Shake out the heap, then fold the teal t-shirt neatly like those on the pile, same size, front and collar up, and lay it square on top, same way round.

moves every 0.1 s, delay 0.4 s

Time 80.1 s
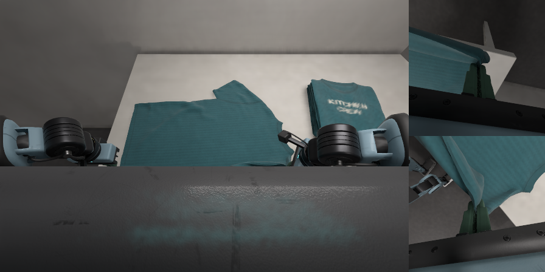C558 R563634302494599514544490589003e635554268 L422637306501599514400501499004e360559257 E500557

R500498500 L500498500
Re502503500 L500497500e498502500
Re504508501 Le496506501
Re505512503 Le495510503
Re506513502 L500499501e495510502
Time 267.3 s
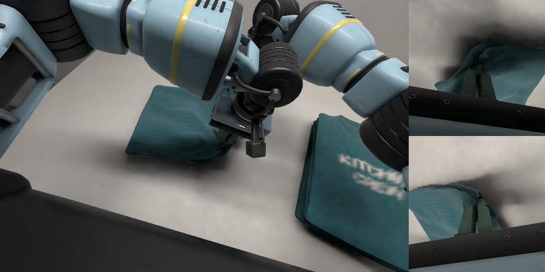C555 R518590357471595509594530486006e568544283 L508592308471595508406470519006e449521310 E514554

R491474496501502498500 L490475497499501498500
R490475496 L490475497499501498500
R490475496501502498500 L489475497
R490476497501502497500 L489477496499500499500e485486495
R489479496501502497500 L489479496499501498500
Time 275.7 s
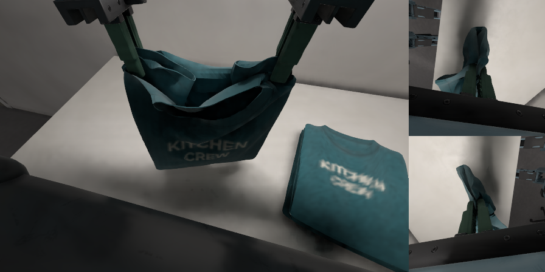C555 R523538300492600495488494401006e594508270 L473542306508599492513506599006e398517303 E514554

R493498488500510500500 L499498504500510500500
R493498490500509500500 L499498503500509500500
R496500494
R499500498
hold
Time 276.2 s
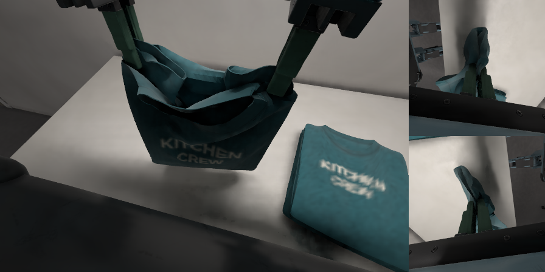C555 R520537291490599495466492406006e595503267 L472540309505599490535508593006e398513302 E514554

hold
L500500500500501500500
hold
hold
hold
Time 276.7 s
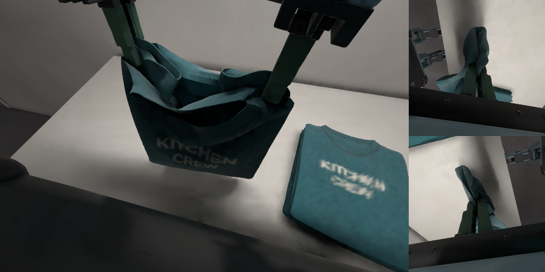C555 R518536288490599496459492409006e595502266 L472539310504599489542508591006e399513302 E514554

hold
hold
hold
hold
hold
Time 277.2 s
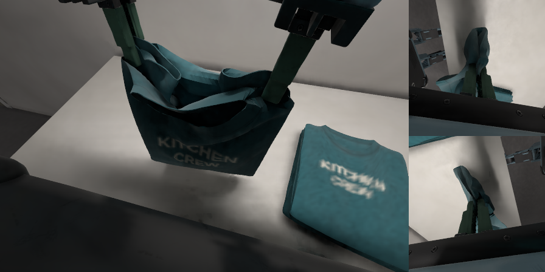C555 R518536289490599496459492409006e595502266 L472540310504599489542508590006e399513302 E514554

hold
B500499500
B499496500
B498493500
B498489500
B497486500
B496483500
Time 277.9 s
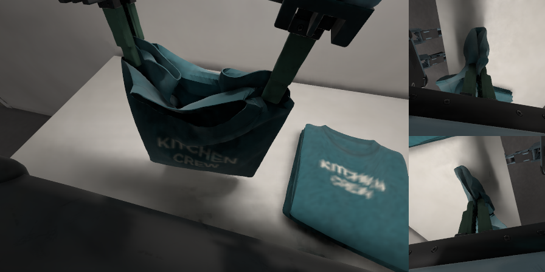C555 R518536289490599496459492409006e595502266 L472540310504599489542508590006e399513302 E514554

B495479501
B495476501
B495474500
B494471500
R500500500 B493469501
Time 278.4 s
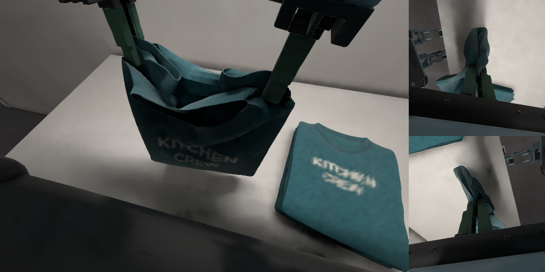C555 R518536288490599496459492409006e595502266 L472540310504599489542508590006e399513302 E514554

B492467501
B492465500
B492463500
B492462501
B492462501
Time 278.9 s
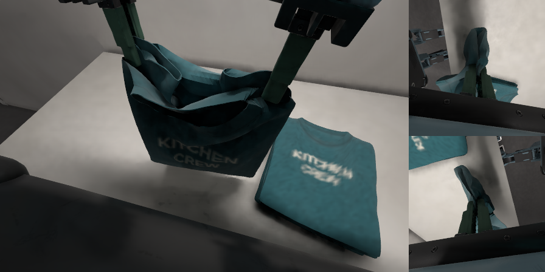C555 R518536288490599496459492409006e595502266 L472540310504599489542508590006e399513302 E514554

B492461501
B491461500
B491461500
B492462501
B492463501
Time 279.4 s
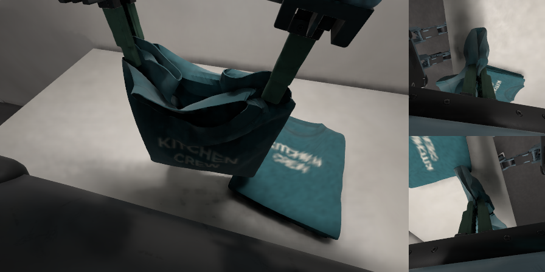C555 R518536288490599496459492409006e594502266 L472540310504599489542508590006e399513302 E514554

B492464500
B492465500
B493466501
B493468501
B494471500
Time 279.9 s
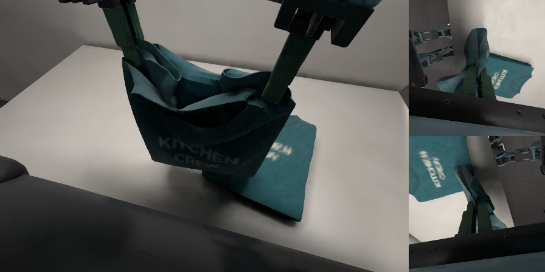C555 R518536288490599496459492409006e594502266 L472539310504599489542508590006e399513302 E514554

B494474500
B495476501
B496479501
B496482500
B497486500
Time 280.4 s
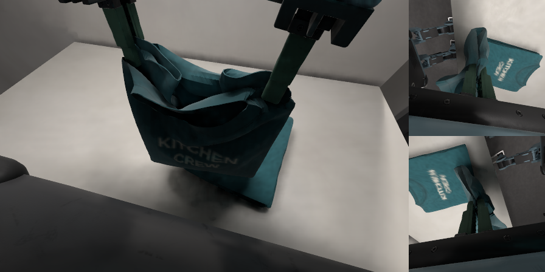C555 R518536288490599496459492409006e594502266 L472539310504599489542508590006e398513302 E514554

B497489500
B498493500
B499496500
hold
hold
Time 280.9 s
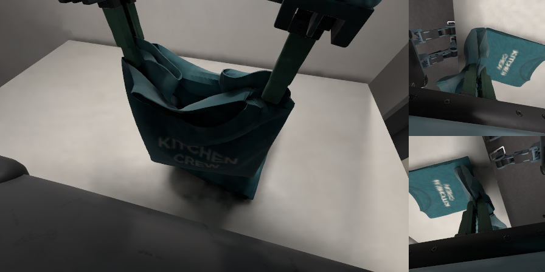C555 R518536288490599496459492409006e594502266 L472539310504599489542508590006e398513302 E514554

hold
hold
hold
hold
hold
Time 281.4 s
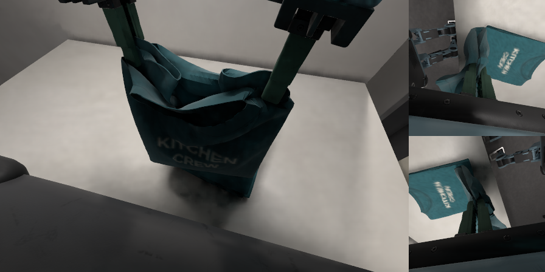C555 R518536288490599496459492409006e595502266 L472540310504599489542508590006e399513302 E514554

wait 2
R499501497498503501500 L501501501500503500500
R498502494497506502500 L502502502500506501500e503496500
R497502493497507502500 L503502503500507501500
R497502493497507502500 L503501503501506500500e501494498
R497502492496507502500 L502502503500506500500
R497502492496506502500 L503501503500507500500
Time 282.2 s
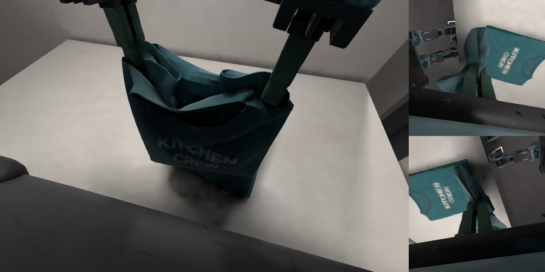C555 R518537288489599495456490411006e595502266 L472540310504599489545508589006e399513302 E514554

R497502493497506502500 L503502503500507500500
R497502494497507502500 L503502503500507500500
R496502493497507502500 L503502502500507500500
R496502493497506503500 L504501502500507500500
R496502493497506503500 L504501502500507500500e503497500
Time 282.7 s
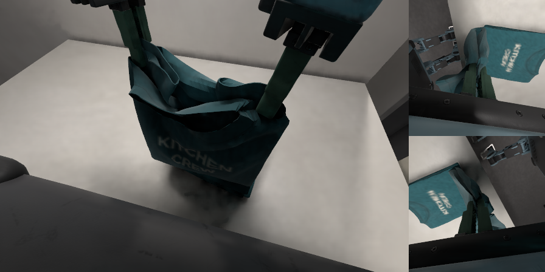C555 R517538284485598491447484417006e596502265 L474541312502599489554508584006e401511303 E514554

R497502494497506502500 L504502502500506500500e503495499
R498501496498504501500 L502501501500504499500
hold
hold
hold
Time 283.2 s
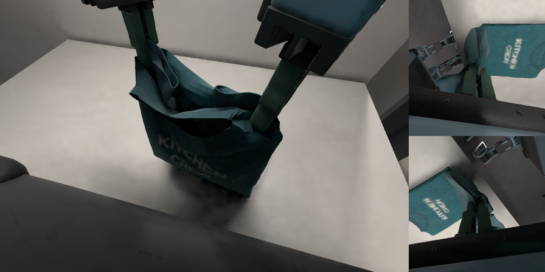C555 R515539280479597488439477425006e598503264 L476542313500599489564508576006e403512304 E514554

R500500500
hold
hold
hold
hold
hold
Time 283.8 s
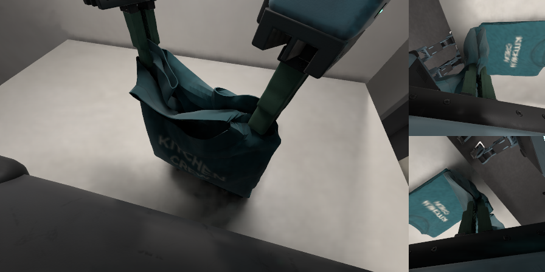C555 R514539279478597487436475427006e598503264 L476542313501599489567508574006e403511303 E514554

R498502498498502502500 L500501498501501501500
R497504495497503503500 L499502497501502501500
R497504493497502503500 L499503496500502500500
R497504493497502503500 L499504496500502500500
R498506497 L500505498500502500500
R500507500 L501506501
R500508501 L501506502
R501508502 L500506502
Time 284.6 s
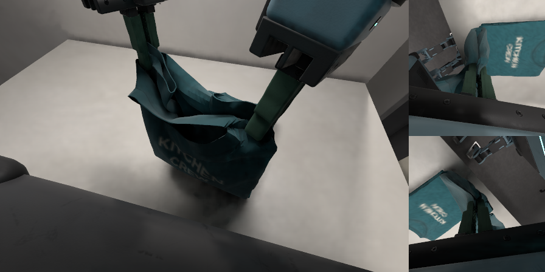C555 R513541278475596485435472429005e600504264 L476543312500599489568508573006e403511303 E514554

R505505508501498500500 L501506504500498500500
R509502514502495499500 L502505507499495501500
R510501517502493498500 L502505508499493501500
R510501518502493498500 L502505508499493501500
R510501518502493498500e498501502 L502504508500493500500
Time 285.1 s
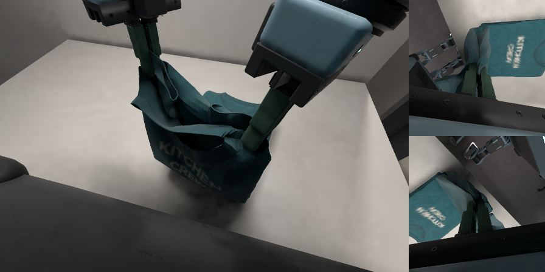C555 R513545277473595483435469431005e601507265 L476546312500599489569508572006e403513304 E514554

R510502517503493498500 L503504508500493500500
R509503516503494498500 L503506508499494500500
R509506516502495498500 L504507508499495501500
R508506516502496498500 L504508509500496501500
R508506515502496499500 L504508509500496501500
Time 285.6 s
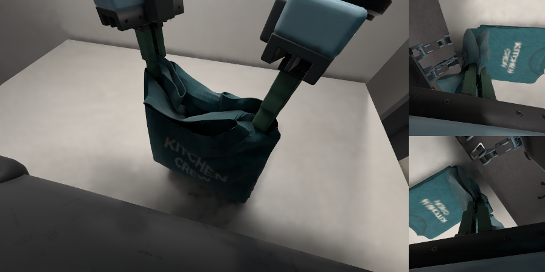C555 R518546286477596483443473423005e600509266 L477549316500599488560510579006e404514305 E514554

R508506514502496499500 L504508508499496500500
R509507515502496499500 L504507508499496500500
R507509514502496499500 L504508508499496500500
R506511512502497499500 L504509508499497501500
R506512511502498499500 L504510509499498501500
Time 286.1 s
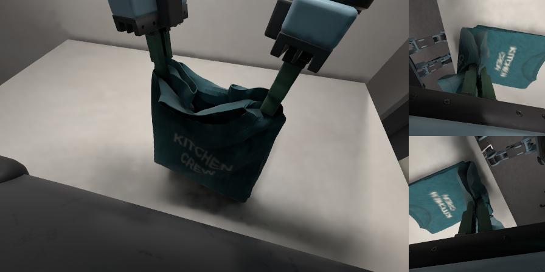C555 R522548295482597485450478416005e600512268 L479553321500599487552511585006e406516307 E514554

R506512511502498499500 L504510508500498501500e505501502
R506512512502498499500 L504510508500498500500e505501502
R506512512502498499500 L504509508499498500500
R506513511501498499500 L503510508499497500500
R506511511501498499500 L503509508499498501500
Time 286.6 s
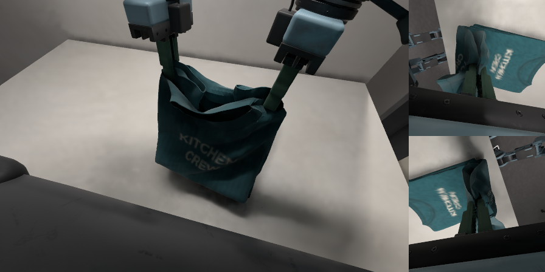C555 R526553302484598488454482413005e600515270 L481557325500599485547513587006e409518308 E514554

R503507506 L502506505
R501502502 L501502502500499500500
hold
hold
R500500500
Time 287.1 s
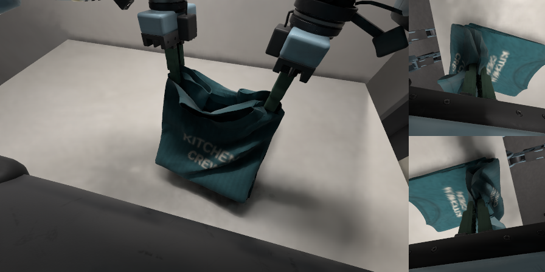C555 R529560308486598489457484411005e600519271 L483563330500599483543515589006e412520310 E514554

hold
hold
hold
hold
R501507502500499500500 L501506502499500500500
R502515504 L503514504498500500500
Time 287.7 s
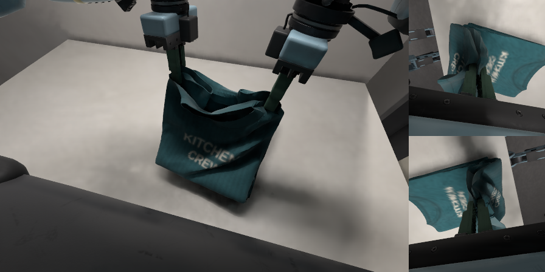C555 R529561309486598490458485411005e600519271 L483563330500599484543515589006e412520310 E514554

R503518505499499501500 L503518505498500501500
R503518505 L503517505498500501500
R503517505499500501500e501507501 L503517505
R503518505498500501500 L502518505499500500500
R502517505 L502517505499500501500
R502517505499500500500 L502516505498500501500
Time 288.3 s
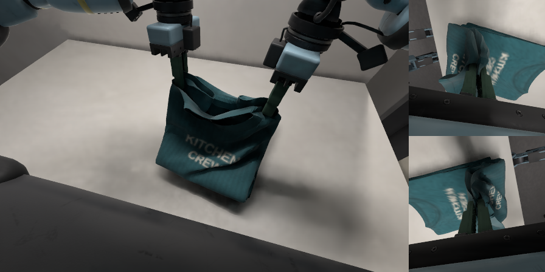C555 R530566310485598489459483410005e600522272 L484569332500598481543517589006e414523311 E514554

R502510503 L502510503
hold
hold
hold
B501500500
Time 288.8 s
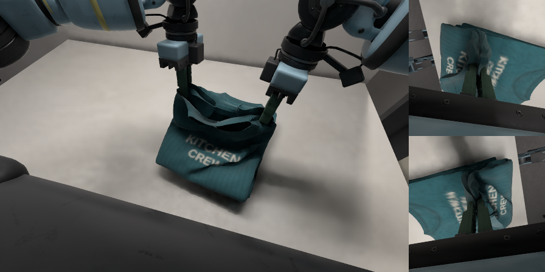C555 R532576313485598486459481411005e601527273 L486578335499598478543520588006e416527313 E514554

B508498500
B522495500
B536493500
B544491500
B541491500
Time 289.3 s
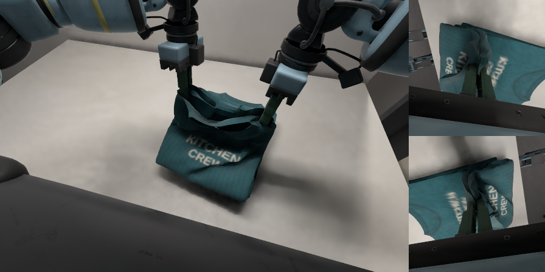C555 R532576313485598486459481411005e601528273 L486578335499598478543520588006e417528313 E514554

B530494500
hold
hold
R497498496
hold
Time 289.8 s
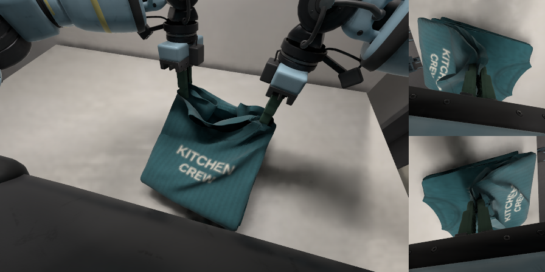C555 R532576313484598486459480411005e599527270 L486578335499597478543521588006e415528310 E514554

L501501502
hold
hold
hold
hold
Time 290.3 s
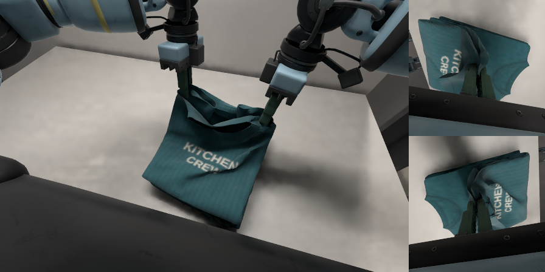C555 R532576313485598487459481411005e601528273 L486578335499598479543520588006e417528313 E514554

hold
hold
hold
hold
hold
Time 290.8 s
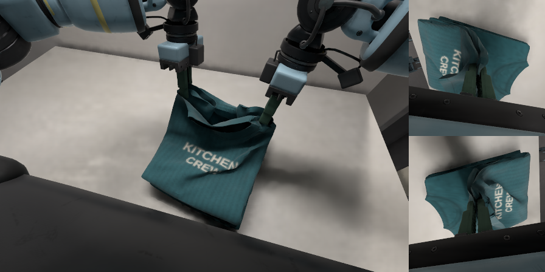C555 R532576313485598486459481411005e601528273 L486578335499598478543520588006e417528313 E514554

R503509505498499501500 L502508504499499501500
R505518510496498502500 L503516508498499501500
R506522512495498502500 L504521510498499501500
R506521512497499501500 L504520510498498501500
R506520511497499501500 L505519509498498501500
R507520512496498502500 L505518509498498501500
R507520513496498502500 L505518510498498501500
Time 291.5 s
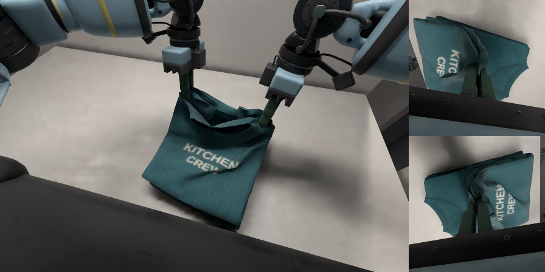C555 R533581316483597482461477411005e600531274 L487582337498597476542522588006e418530314 E514554

R506520513496498502500 L505519511497499501500
R506519513496498502500 L505519510497499501500
R506520512496498502500 L505519510498498502500
R506520512496498501500 L505518510498499502500
R506519512497499501500 L504518510498499501500
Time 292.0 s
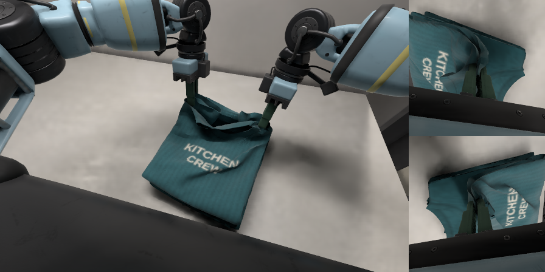C555 R536592323481595474464469412005e597538277 L489593342497596472538527589006e425536315 E514554

R505515510497499501500 L503515508498499500500
R504512507498499501500 L503512505499499500500
R503510506498499501500 L503509504499499501500
R503510506 L502509504499499501500
R503510507498499500500 L502510505499499501500
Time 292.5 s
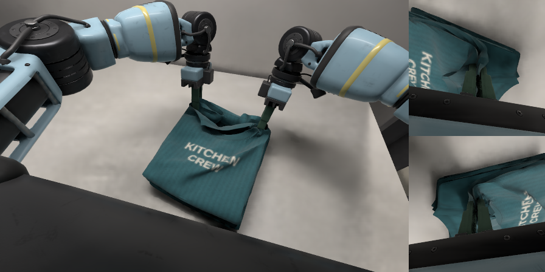C555 R539602329478592467468461414005e590545280 L492603348496595468536532588006e434542316 E514554

R503510506498499500500 L502509505499499501500
R502506504 L501506503
R501502502500499500500
hold
hold
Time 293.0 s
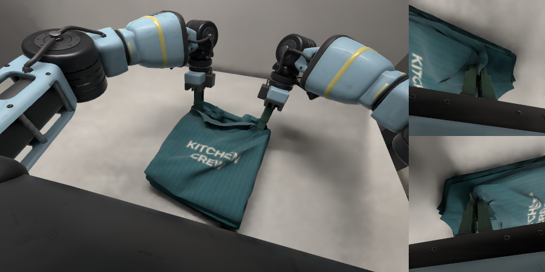C555 R541608333478590462470457415006e583549282 L493608350495594466534534588006e440546316 E514554

R501500500
hold
hold
hold
R501502501502501502500 L501501502500500501500
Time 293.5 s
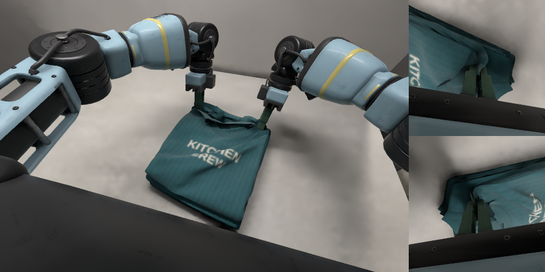C555 R541608334478590462471456415006e581550283 L493609351495594465534534588006e441547316 E514554

R502503503503501504514 L502502503500500502515
R503504504503502502510 L503503505501501501511
R504503506503502499514 L503502506503502499513
R502502505503502497500 L502502506504502498500
R501501505503502497500 L502501505504502498500
R503501507503503497500 L503500506504502497500
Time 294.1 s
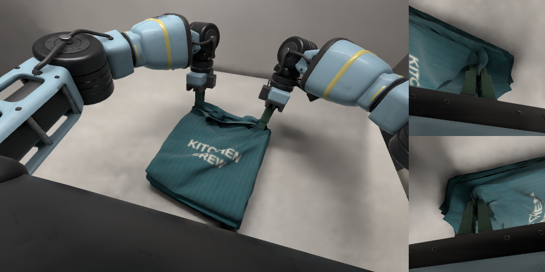C555 R542609334475590464471458414008e583551282 L494609352494594465533534588009e443547316 E514554

R505500510504503497500 L505500509504502497500
R505499511505502497500 L505500511504502497500
R505498510505502497500 L505499511505502497500
R505497510504502497500 L505496510505502497500
R505494509504502497500 L505493509505502497500
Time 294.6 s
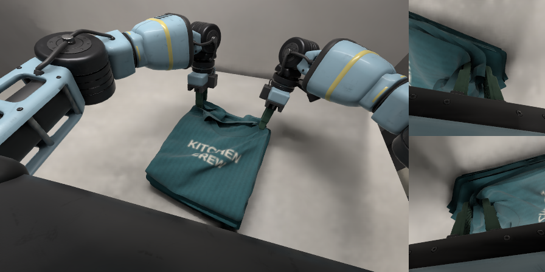C555 R543610337477593470466463414022e584550282 L495610355496596472538528588022e443547316 E514554

R504488508504502498500 L504488507505501498500
R503482506504501498500 L502482506504500498500
R501476503504500498500 L502476504504500498500
R500474500503500498500 L501474501503500498500
R499474498503500499500 L499474498503500499500
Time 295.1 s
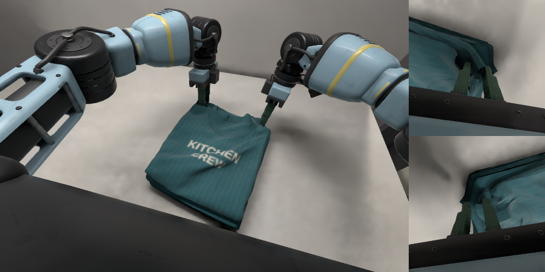C555 R546608342481596479460473412022e583548282 L498608360500598480542518589022e444546316 E514554

R498477497502500499500 L498478497502500499500
R499486498 L499486498
hold
R500501500500500500500
L500500500
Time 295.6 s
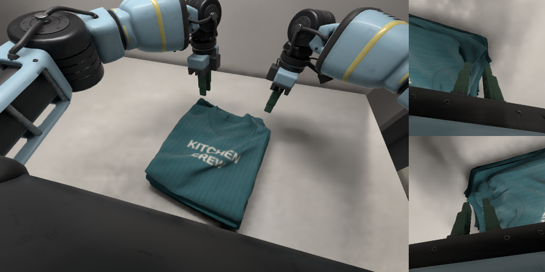C555 R546598344484598485459479411022e587541281 L498597362503599486543511590022e440539316 E514554

hold
R499501498500500500488 L499501498500500500488
R495507490e508499496 L496507491499500501500e492498500
R490515480500500500486 L493514484498500502491
R488521475 L492521480497500502500
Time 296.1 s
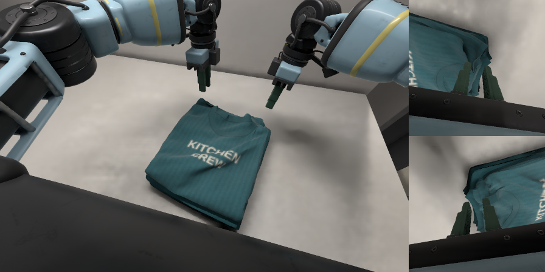C555 R546593343485598486459481411022e588539281 L498593361504599488543509590022e438537316 E514554

R489525474 L492526479497500502500
R492524480 L493526484497500501500
R494521486 L496523489497500501500
R497518492 L498519495
R499515497 L500515498499501501500
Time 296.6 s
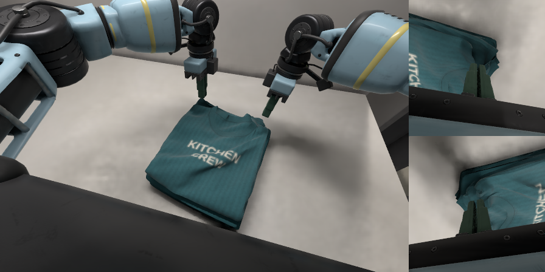C555 R543599336485598487459482411004e593540279 L496598355502599485543513589003e433538316 E514554

R500510500500500501497 L500510502
R501505502 L500506504499500500500
R502502504 L500502507
R501501506499500500506 L500501509
R502501508 L500501511
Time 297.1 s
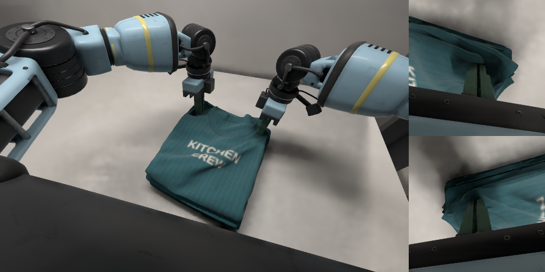C555 R540610329485598487458482411004e596545277 L494610350500598481543517589003e431544316 E514554

R503500508 L500500511
R502497506 L500497509
R501493504501500499500 L500493506501500500500
R501485502503500498500 L500484504502500499500
R500477500504500498500 L500476501503500499500
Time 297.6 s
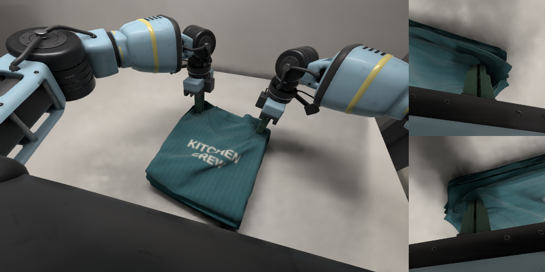C555 R541611332484598486459481411002e595547278 L494611354500598480543518589003e435546316 E514554

R497471494504500498500 L498470494504500498500
R494469488504500498500 L495468487504500498500
R490469481503501499500e510477493 L491468479503499498500
R488472476502500499500 L489471474502500499500
R492483483 L492483482
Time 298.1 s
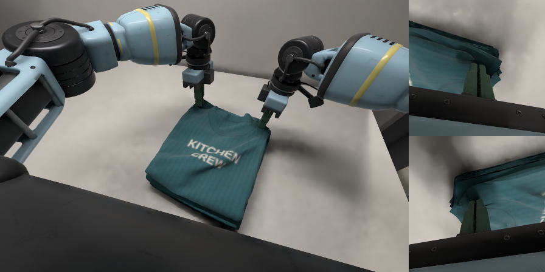C555 R541604334486598490458485410002e595543278 L494605357500599483543515589003e435542316 E514554

R497495494500500500500 L497495493
L500501500
hold
R499500497 L499500497
R492499482 L492498483e486494497
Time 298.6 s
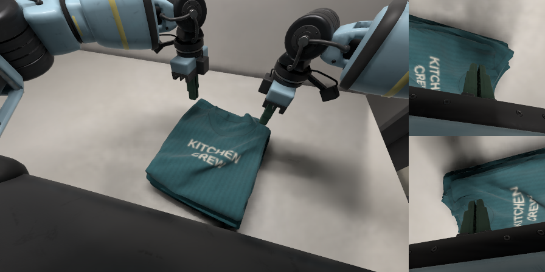C555 R537591325489599495458491410002e600533275 L490591347503599489543509590003e421534315 E514554

R485499467 L484497468499499500500
R480500457499500500500 L480497457
R478502453 L479498453
R478506452 L479500453
R478507453498500501500e500497500 L479502453e469498487
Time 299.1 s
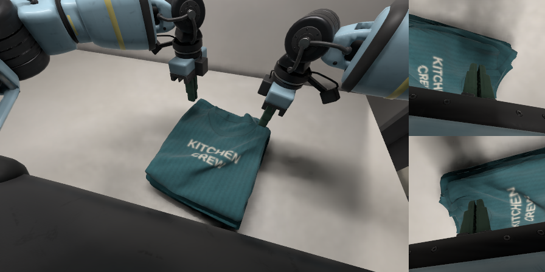C555 R536590323488599495458490410002e601533274 L489590345503599488543510590003e418533314 E514554

R478509454 L479504453e470500487
R479510455498500501500 L480506454e475501488
R482514460 L483511459e480504490
R485517467498499501500 L486516465e483508492
R488519476498499501500 L490521474e488510495
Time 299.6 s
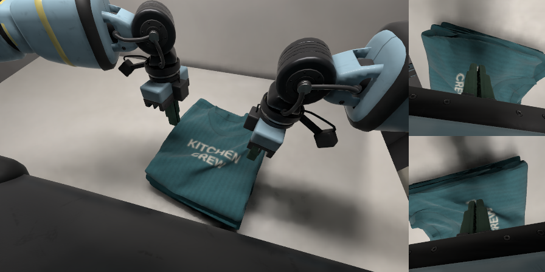C555 R525592297488599494457489410002e603531272 L477590319503599488543510590003e400531308 E514554

R492520484 L493524482e494511498
R495519491498500501500 L495523490e496511499
R498516495 L496520496e497510499
R500514498 L496518498e497508499
R500513497 L495518498e495510498
